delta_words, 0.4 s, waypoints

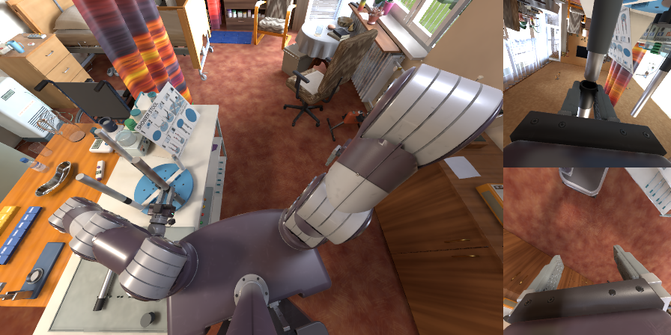R 331 536 300, 0 100 -1, -74 1 67, 94. L -384 722 300, 7 -7 99, -100 -1 7, 28. Base. Camera 930, 0 87 50, 100 0 0

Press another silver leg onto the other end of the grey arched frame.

R right 0 L right 1 down 10 near 1 close 28 B500500500
